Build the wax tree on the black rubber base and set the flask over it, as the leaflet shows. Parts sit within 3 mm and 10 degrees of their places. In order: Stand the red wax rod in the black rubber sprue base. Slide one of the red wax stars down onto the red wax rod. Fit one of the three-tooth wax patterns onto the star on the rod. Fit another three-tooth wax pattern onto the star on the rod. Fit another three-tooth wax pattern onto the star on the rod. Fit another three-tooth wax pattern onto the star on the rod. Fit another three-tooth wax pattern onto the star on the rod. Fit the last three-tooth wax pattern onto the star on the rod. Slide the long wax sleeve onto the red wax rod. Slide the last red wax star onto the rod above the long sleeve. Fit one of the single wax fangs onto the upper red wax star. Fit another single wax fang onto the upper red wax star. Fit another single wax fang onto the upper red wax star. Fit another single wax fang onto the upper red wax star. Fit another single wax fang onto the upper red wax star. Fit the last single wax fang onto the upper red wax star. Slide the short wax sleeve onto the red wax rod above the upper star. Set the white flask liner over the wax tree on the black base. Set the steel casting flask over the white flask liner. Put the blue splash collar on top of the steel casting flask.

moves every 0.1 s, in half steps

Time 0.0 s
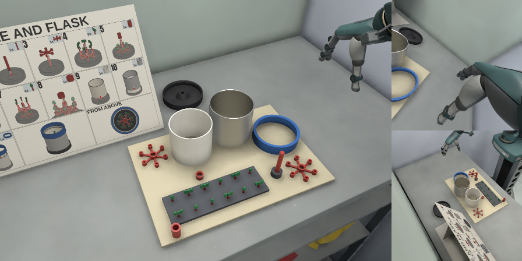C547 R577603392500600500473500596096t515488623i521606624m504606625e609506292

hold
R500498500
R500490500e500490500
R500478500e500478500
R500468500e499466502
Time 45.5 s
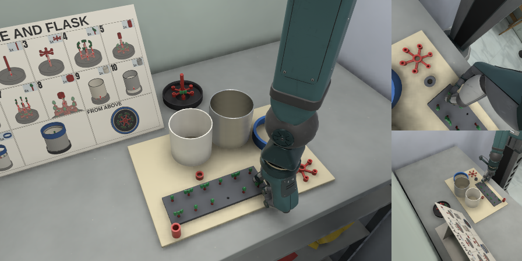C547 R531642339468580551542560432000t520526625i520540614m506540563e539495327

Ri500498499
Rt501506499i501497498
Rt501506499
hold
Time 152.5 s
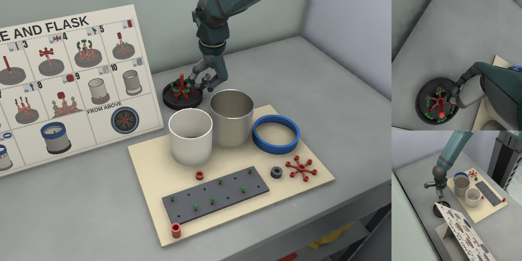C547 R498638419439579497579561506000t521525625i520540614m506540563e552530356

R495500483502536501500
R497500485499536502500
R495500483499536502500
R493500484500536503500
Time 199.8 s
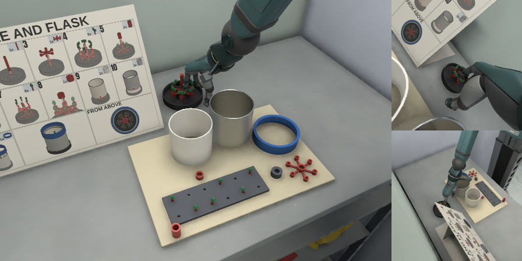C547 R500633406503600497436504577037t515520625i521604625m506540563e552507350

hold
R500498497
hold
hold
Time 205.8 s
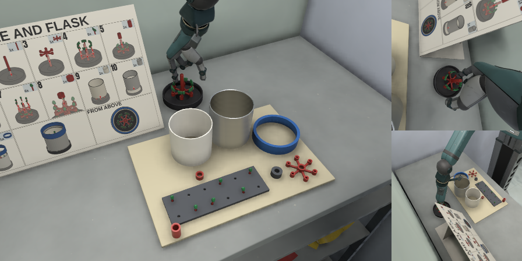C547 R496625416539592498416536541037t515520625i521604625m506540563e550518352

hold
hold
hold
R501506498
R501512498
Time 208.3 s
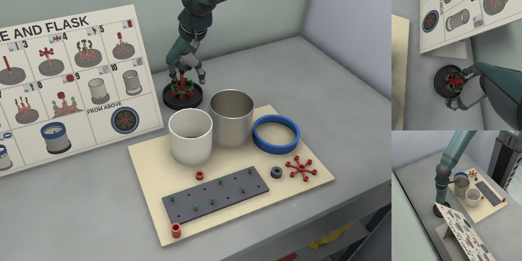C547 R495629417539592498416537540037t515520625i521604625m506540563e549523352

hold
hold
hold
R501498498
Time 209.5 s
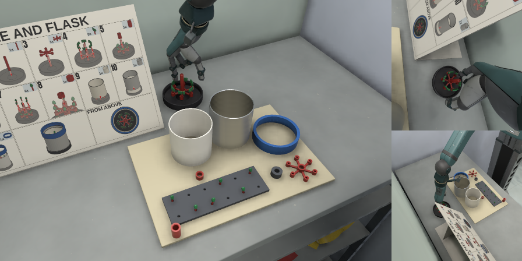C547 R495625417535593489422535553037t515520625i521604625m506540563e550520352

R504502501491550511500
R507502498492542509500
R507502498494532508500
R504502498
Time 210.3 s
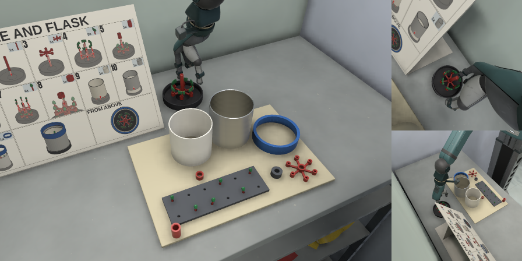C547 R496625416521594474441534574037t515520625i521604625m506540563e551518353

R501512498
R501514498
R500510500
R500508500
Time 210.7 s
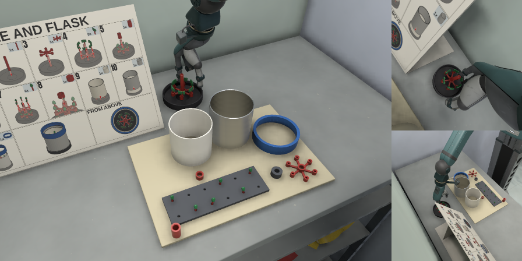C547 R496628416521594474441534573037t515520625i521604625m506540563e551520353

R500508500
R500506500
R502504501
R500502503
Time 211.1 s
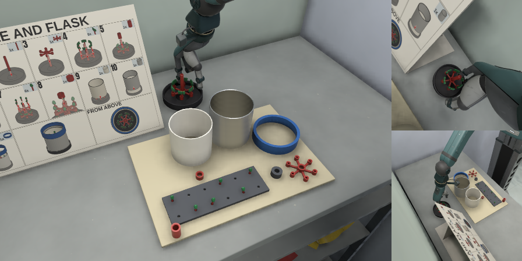C547 R496629416521594474441534573037t515520625i521604625m506540563e551521353

R502500504
R500500503
hold
hold
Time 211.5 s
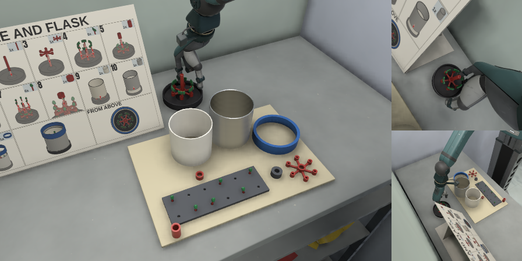C547 R496629416521594474441534573037t515520625i521604625m506540563e551521354

hold
hold
R501496498
R500494497
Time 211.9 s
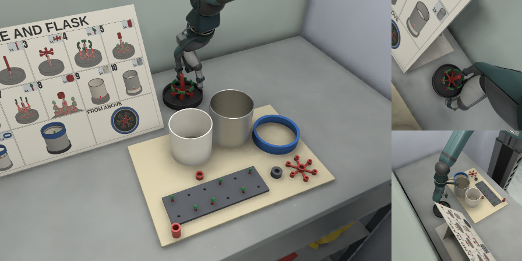C547 R496629416521594474441534573037t515520625i521604625m506540563e551521354

R500488497
R501484498
R504484501501496498500
R509488505503490497500
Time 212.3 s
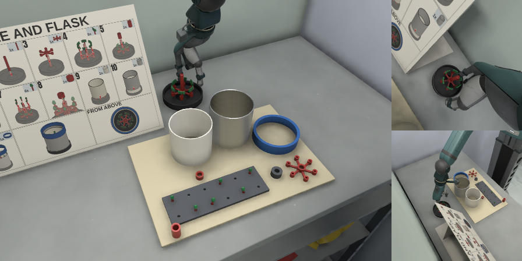C547 R496626416522594474440533573037t515520625i521604625m506540563e551518353

R515492507505484497500
R521496509507478495500
R525498505507476495500
R526498500508472494500
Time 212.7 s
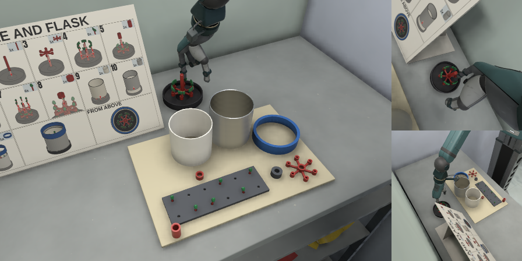C547 R500625417528594482431533565037t515520625i521604625m506540563e553516354

R525498495511468493500
R522500489511466493500
R514502489508468494500
R506502489507474495500
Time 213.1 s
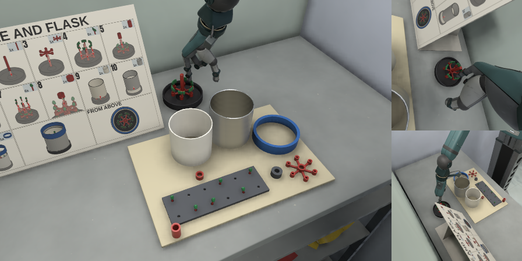C547 R505625416535594496419532549037t515520625i521604625m506540563e554511353

R502500494504486495500
R501500498501494498500
hold
hold
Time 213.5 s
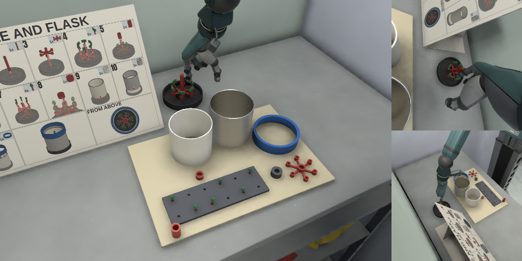C547 R505625416537593501416533544037t515520625i521604625m506540563e554510352

R498506499
R498510496
R498514499
R498512499
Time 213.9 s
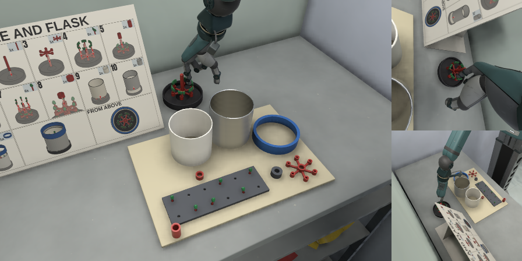C547 R505627415537593500416533544037t515520625i521604625m506540563e553511353

R500510500
R500508500
hold
R502502501
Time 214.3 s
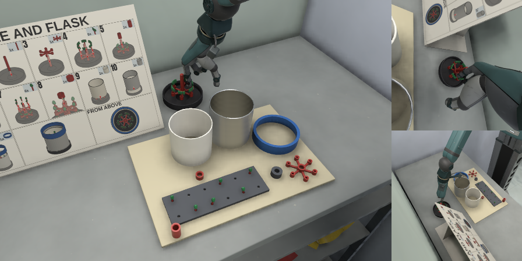C547 R505629415536593500416533544037t515520625i521604625m506540563e553513353

R502502501
R504502501
hold
hold
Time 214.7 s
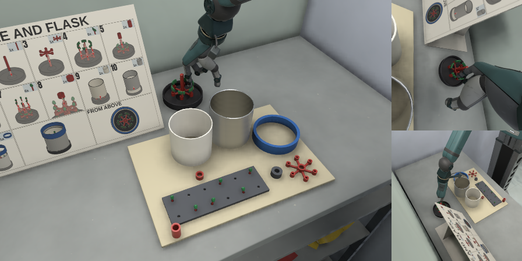C547 R505629416537593500416533544037t515520625i521604625m506540563e553513353

hold
hold
hold
hold
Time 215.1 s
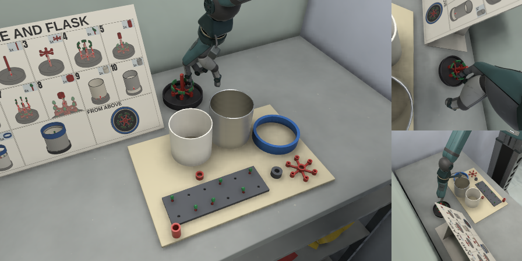C547 R505629416537593500416533544037t515520625i521604625m506540563e553513353

hold
hold
hold
hold
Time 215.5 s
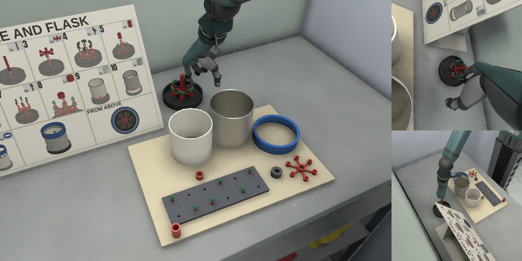C547 R505629416537593500416533544037t515520625i521604625m506540563e553513353

hold
hold
R502500501500502500500
hold
hold
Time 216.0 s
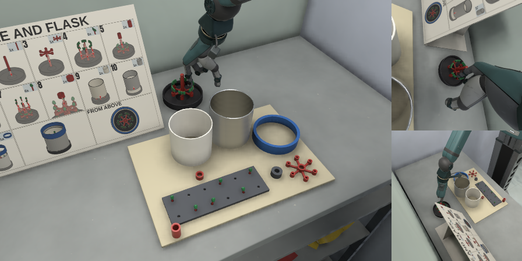C547 R505629416536593500417533545037t515520625i521604625m506540563e553513353

hold
hold
R498498499
R498494499
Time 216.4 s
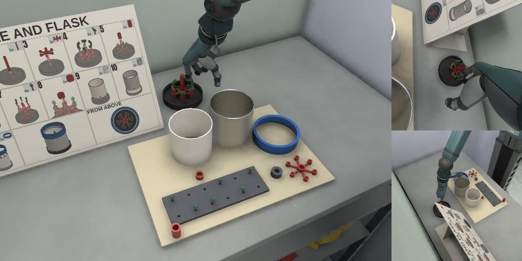C547 R505629416536593500417532545037t515520625i521604625m506540563e553513353

R498490499
R498486499
R500484500
R503486497499504502500
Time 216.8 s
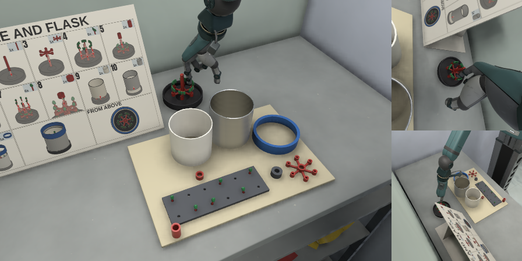C547 R505626415536593500417532545037t515520625i521604625m506540563e553511353

R505490488495514503500
R505494481492526506500
R504496473491534508500
R501498464488538508500
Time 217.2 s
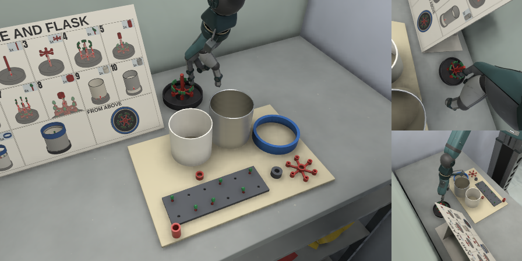C547 R506625411532594490424531556037t515520625i521604625m506540563e554507352

R493498461488538508500
R485498465488536508500
R480502468489534507500
R474504471491532508500
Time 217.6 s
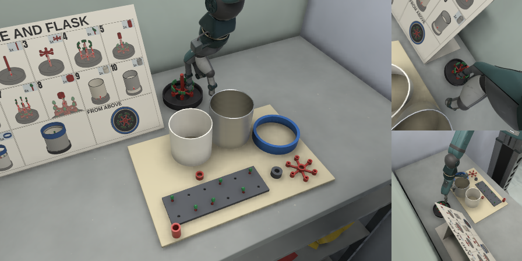C547 R503625403521594475439533572037t515520625i521604625m506540563e553504349

R475504477492528506500
R477502484493522505500
R485502490496514502500
hold
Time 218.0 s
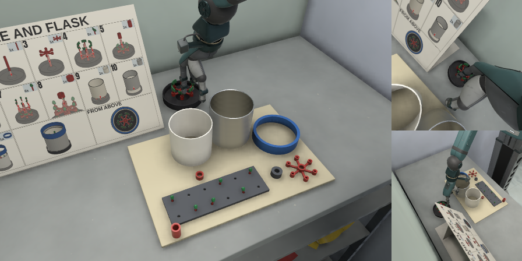C547 R498626399513594467451535580037t515520625i521604625m506540563e551505348

R500500500500500500500
hold
R500500500
R500504500
R500508500
R500510500
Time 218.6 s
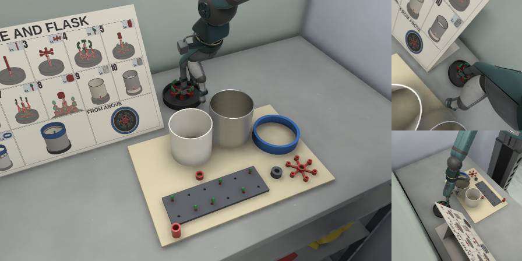C547 R498627399513594468450534580037t515520625i521604625m506540563e551506348

R500510500
R500510500
R500510500
R502506501
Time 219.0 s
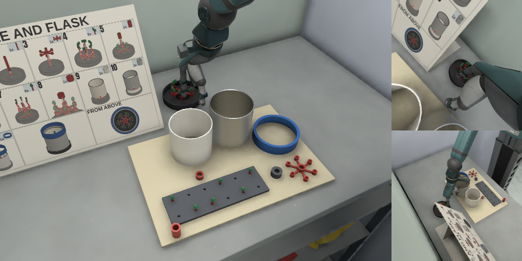C547 R498629399513594468450534580037t515520625i521604625m506540563e550507349

R500504503
hold
R500500503
hold
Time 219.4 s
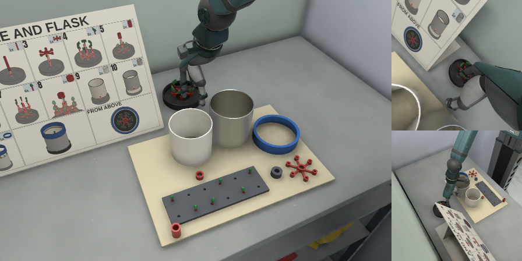C547 R498629400513594468450534580037t515520625i521604625m506540563e550508349

R500500503
R500500503
hold
hold
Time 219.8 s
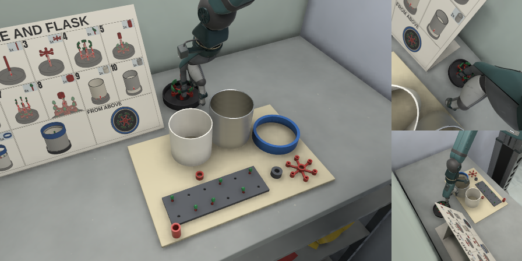C547 R498629400513594468450534580037t515520625i521604625m506540563e550508349

hold
hold
hold
R502500501500502500500
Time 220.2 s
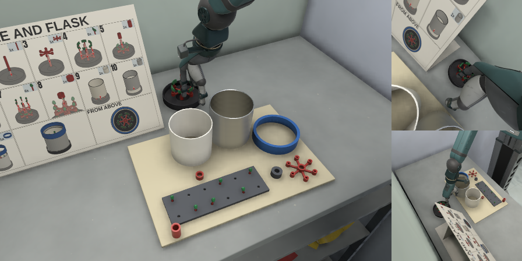C547 R498629400513594468450534580037t515520625i521604625m506540563e550508349

R500500503
hold
hold
hold
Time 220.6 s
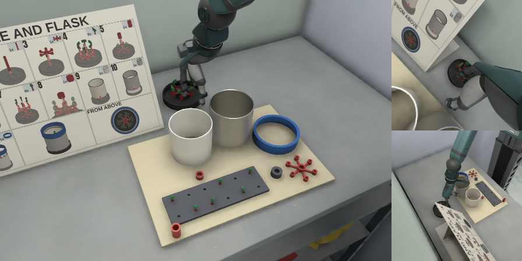C547 R498629401513594467451534580037t515520625i521604625m506540563e550508349

hold
R500498497
R499498494
R499492494500498500500
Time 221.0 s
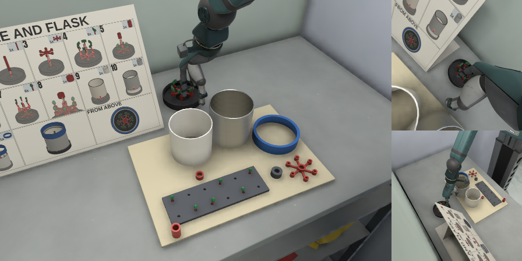C547 R498629400513594467451534580037t515520625i521604625m506540563e550508349

R501486496
R501478496
R500472497
R500460500
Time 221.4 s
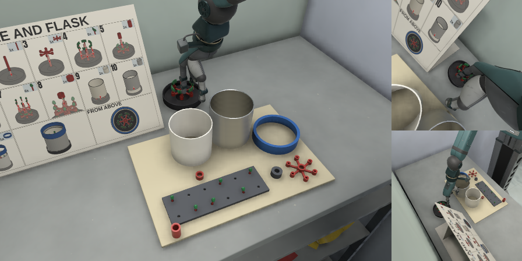C547 R498625399513594468450534580037t515520625i521604625m506540563e551504348

R500450500
R500452500
R500462500
R500480500
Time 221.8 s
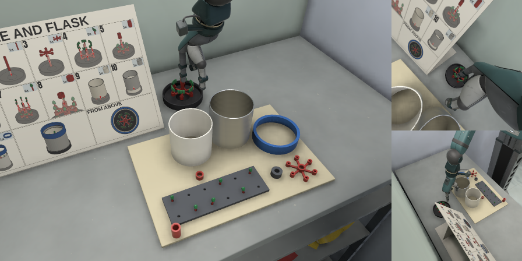C547 R498615399513594468450534580037t515520625i521604625m506540563e553498346

R500492500
hold
hold
R502516507506494502500
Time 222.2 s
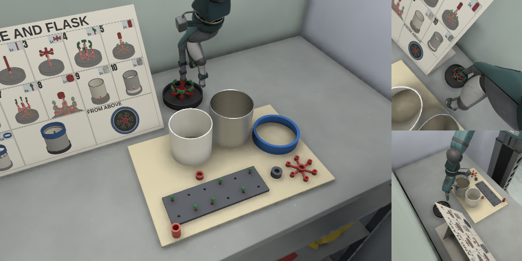C547 R498615400513594468450534580037t515520625i521604625m506540563e553497346

R501530514513488506500
R500540518518484507500
R499540520519484508500
R500538518518486507500
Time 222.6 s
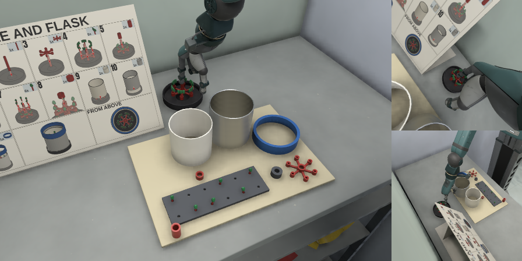C547 R498623404511598481440522577037t515520625i521604625m506540563e552501347

R503532515513490506500
R504526511510494503500
R502522507507496504500
R502520504
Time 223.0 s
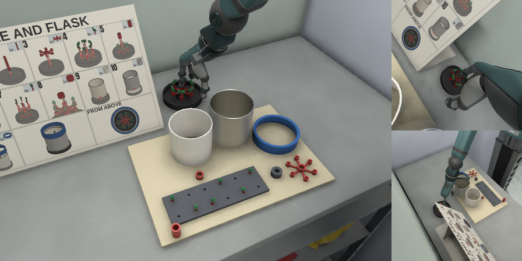C547 R498628406510599488436515575037t515520625i521604625m506540563e552505349

R500518503
R500512503
R499508502
R500508500
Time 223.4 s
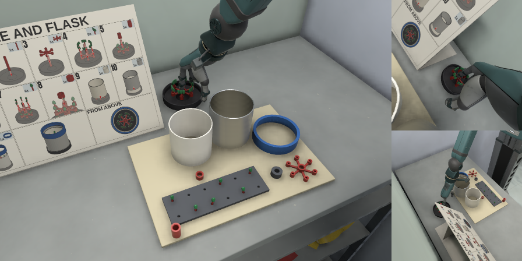C547 R498631407510599489436515575037t515520625i521604625m506540563e552507350

R500508500
R501504498
hold
R500500497
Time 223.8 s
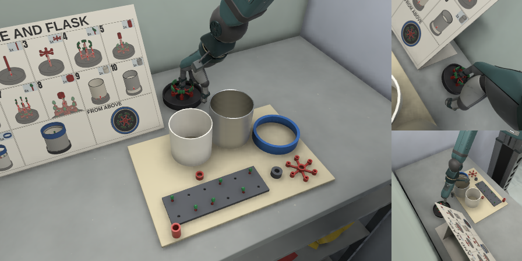C547 R498632406509599489436515575037t515520625i521604625m506540563e551508350

hold
hold
R501500498
hold
R500500500
